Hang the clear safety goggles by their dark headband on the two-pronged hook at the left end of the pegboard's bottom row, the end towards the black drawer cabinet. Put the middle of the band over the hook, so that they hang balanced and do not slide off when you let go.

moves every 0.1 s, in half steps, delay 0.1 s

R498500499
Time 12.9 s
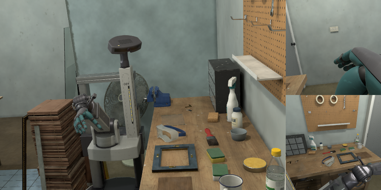C516 R430633594560561448457470415093t515490622i521603619m504605623r487605619l472601598e410628664

R506498497495494497500t500504500i500497501m500496500r500496500l500498501
R519494495488486493500t500507500i500494502m500493500r500493500l500495503
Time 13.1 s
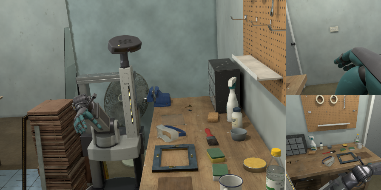C516 R431632594561559448458469415093t515491622i521603619m504604623r487604620l472601599e410629664

R535488490475480488500t500510500i500491503m500490500r500490500l500493504
R555484488460476482500t500505501i500498501m500499500r500495500l500496502
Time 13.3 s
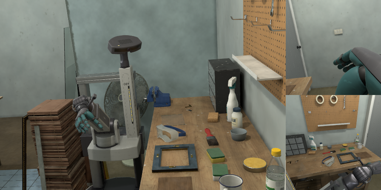C516 R435631593567552448463463415086t515497622i521597621m504598623r487598620l472597601e410632663

R575480485447484479500t501520500i500491502m500494500r500496500l500497502
R592476481441496478500t500501500i500498501m500498500r500499500l500499500
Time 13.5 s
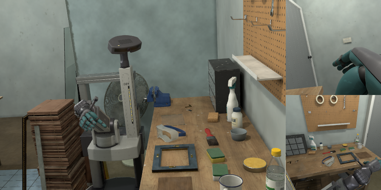C516 R443628591575537444466450421078t515504623i521595622m504597623r487595620l472595602e413639661

R602476487444512477500t500504500i500496501m500497500r500498500l500499501
R608476497450526474500t500493499i500501500m500499500
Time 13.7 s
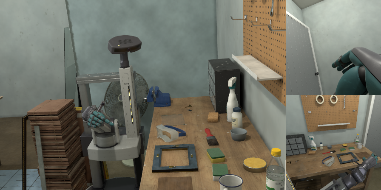C516 R454624589575518436459437434073t515505623i521592622m504594623r487594620l472594602e424647660

R591478510463528476500
R558490515483522486500t500497499m500499500
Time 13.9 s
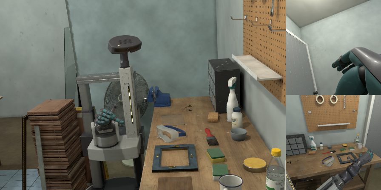C516 R463622590570504428449433446074t515504622i521592622m504594623r488594620l472594603e431650660

R538498515499518490500
R533502512502516492500
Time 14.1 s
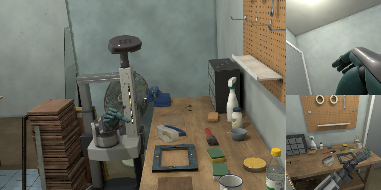C516 R469621592563498422440434454076t515502622i521593622m504593623r488594620l472594603e444653663

R531502511499514493500
R530500512499514493500
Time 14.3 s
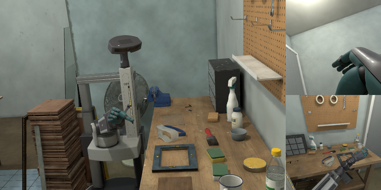C516 R472621593558496419436436458076t515502622i521593622m504593623r488594620l472594603e450654665

R539504525506518490500
R559516550520528486500
